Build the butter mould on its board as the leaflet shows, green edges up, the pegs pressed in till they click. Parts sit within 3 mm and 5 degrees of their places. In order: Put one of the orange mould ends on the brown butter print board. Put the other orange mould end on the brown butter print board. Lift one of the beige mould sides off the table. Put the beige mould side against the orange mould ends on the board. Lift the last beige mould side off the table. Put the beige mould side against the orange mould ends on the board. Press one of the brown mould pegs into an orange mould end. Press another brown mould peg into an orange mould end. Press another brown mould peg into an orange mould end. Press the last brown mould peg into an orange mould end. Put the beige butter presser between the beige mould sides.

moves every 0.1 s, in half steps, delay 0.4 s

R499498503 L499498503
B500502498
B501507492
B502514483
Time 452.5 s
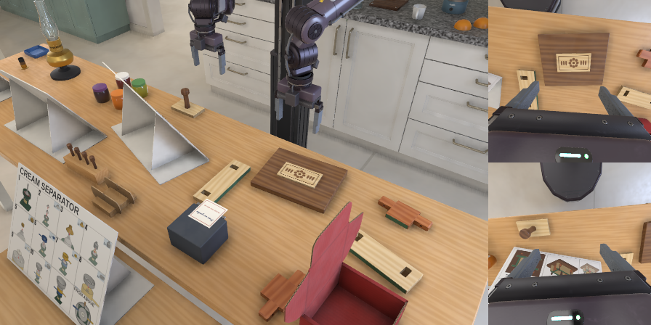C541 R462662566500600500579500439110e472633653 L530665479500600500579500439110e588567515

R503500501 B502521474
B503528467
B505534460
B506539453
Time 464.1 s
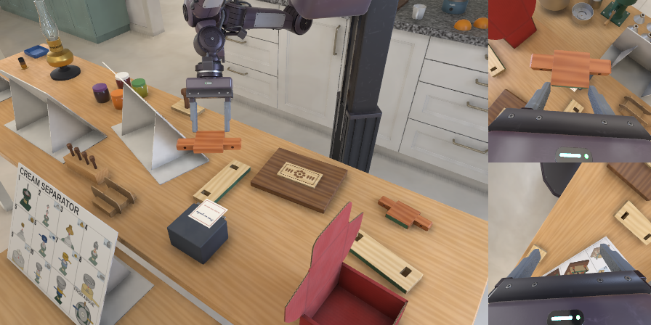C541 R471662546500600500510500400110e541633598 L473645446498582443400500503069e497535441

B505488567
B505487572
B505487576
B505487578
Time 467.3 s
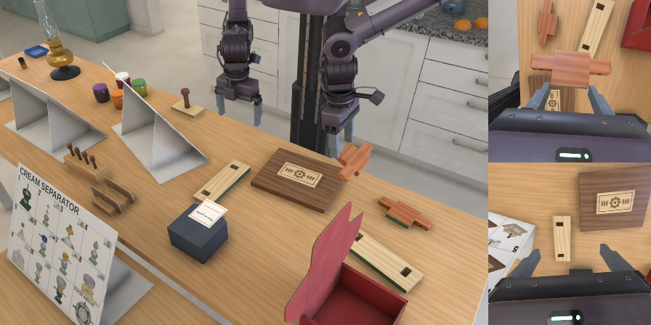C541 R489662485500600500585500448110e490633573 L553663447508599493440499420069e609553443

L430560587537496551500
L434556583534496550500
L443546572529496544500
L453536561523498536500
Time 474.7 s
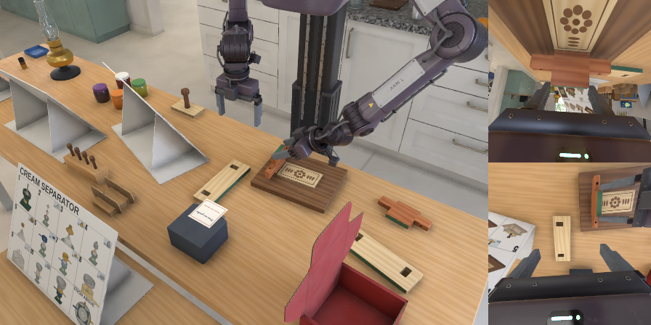C541 R489662485500600500585500448110e490633573 L518695489430557543447499415069e610592452

hold
L501500502500500500500
L500498500
L502498499
hold
L501500502
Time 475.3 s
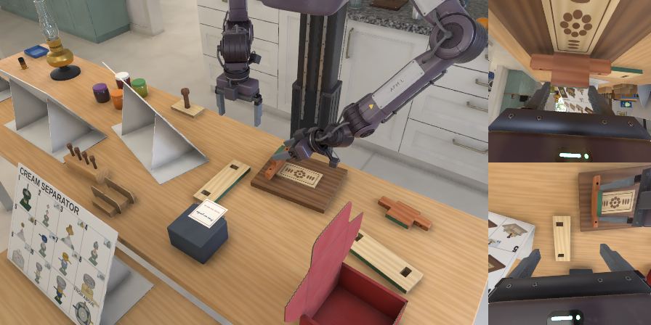C541 R489662485500600500585500448110e490633573 L519696489430557543447499415069e610592453

hold
hold
L499500503500500500518
hold
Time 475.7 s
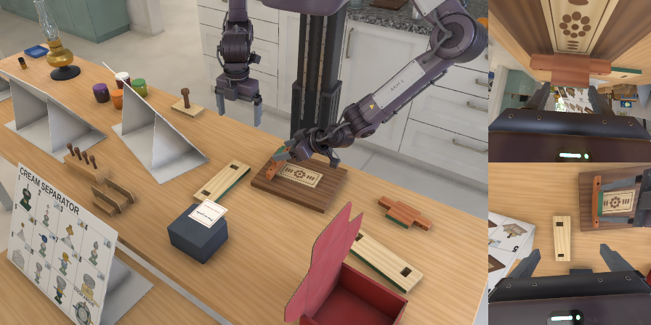C541 R489662485500600500585500448110e490633573 L519696488430557543447500415069e610592453

hold
hold
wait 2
L504490500
L510478498
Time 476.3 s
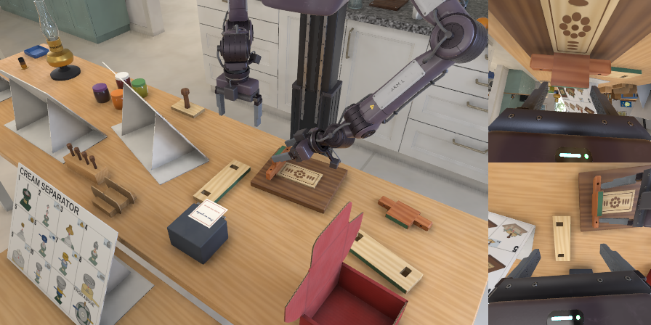C541 R489662485500600500585500448110e490633573 L519696488430557543447500415085e610592453

L519462489
L531444481501498497500e539448493
L545452469500490487509
L561484455502480471500
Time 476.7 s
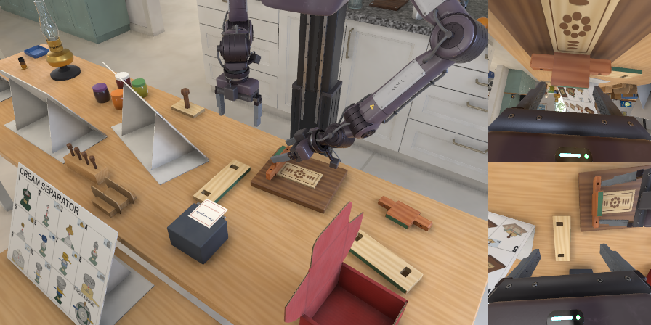C541 R489662485500600500585500448110e490633573 L519695488430557544447500415087e611592453

L572512441505470458500
L583526431507462448500
L591532425507458442500e520472504
L595534424506458440500e505478498
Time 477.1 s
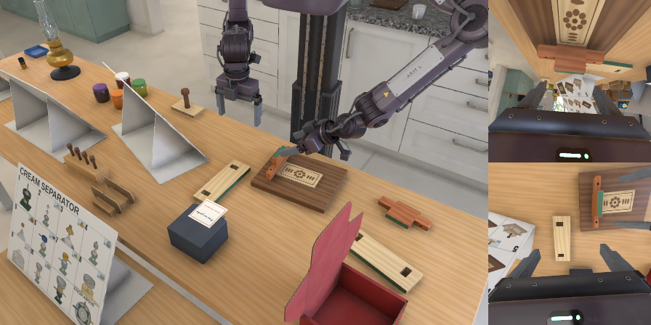C541 R489662485500600500585500448110e490633573 L526686483431560541450502413087e619582452

L598534425506456440500e494484492
L598532427506456440500
L601530428508458439500
L601528428508456439500
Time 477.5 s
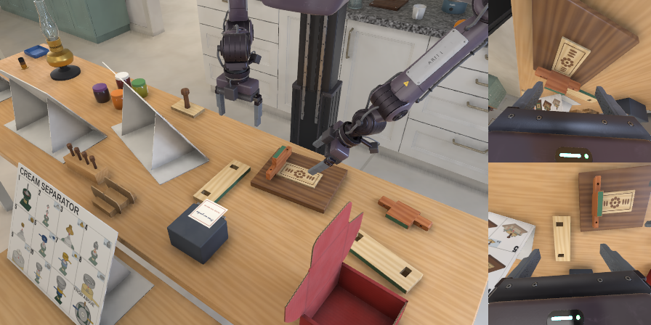C541 R489662485500600500585500448110e490633573 L544690468448581528480520404096e627575454

L597526429506458440500e440514470
L596526432506458440500e424522469
L584520438506462445500
L571516452505468454500
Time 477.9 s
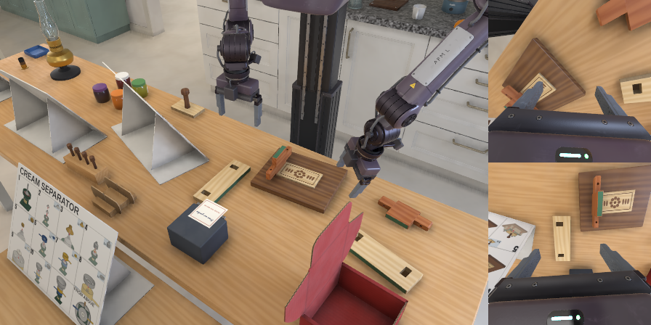C541 R489662485500600500585500448110e490632573 L566698451481596520523524406096e625573452

L552510465502478466500
L535506480502486479500
L517502490501492488500
L506500499
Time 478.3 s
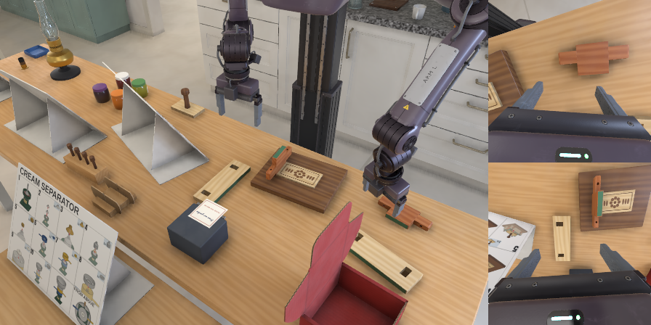C541 R489662485500600500585500448110e490632573 L587703436516595525559511420096e611577447

hold
hold
L503510507
L509524511
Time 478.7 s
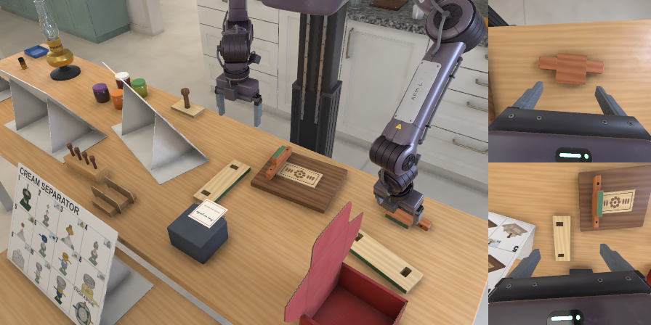C541 R489662485500600500585500448110e490632573 L596705430530591530570501428096e602582446

L515538518
L517546519
L515542518
L510528513
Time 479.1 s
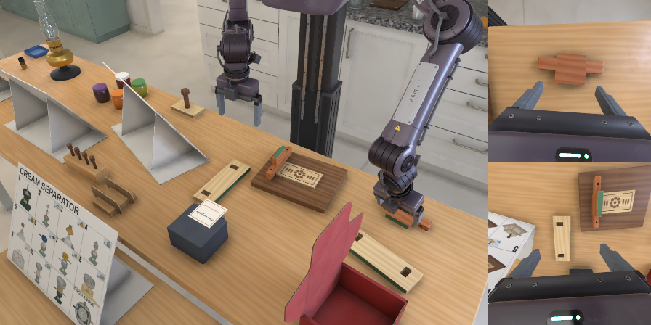C541 R489662485500600500585500448110e490632573 L596706430530591530570500428096e601583446

L504512509
L502502504
hold
L501498502499500498460
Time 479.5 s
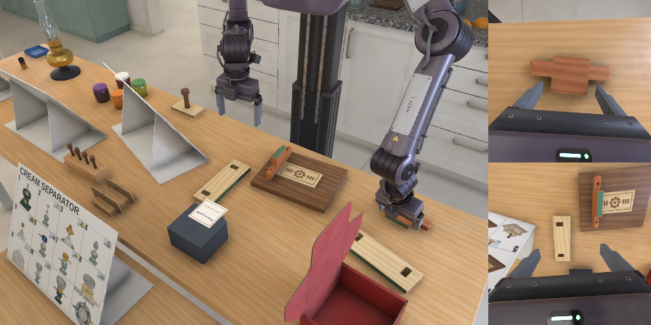C541 R489662485500600500585500448110e490632573 L600715433530591530570501428096e599590448

L499498503499500498460
L499498503498500501460
hold
hold
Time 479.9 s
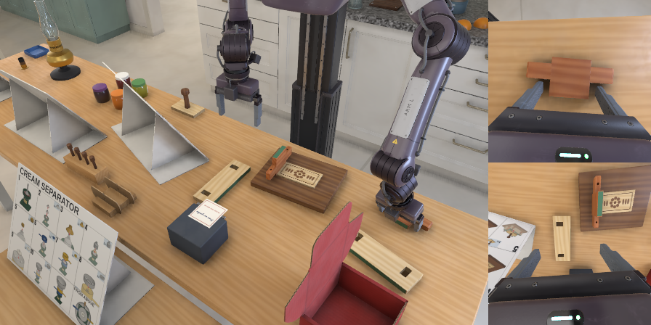C541 R489662485500600500585500448110e490632573 L600717434530591530570500428096e599591449

L500496504500500500460
L500496504500500500460
L499498503500500500490
L499498503500500500490
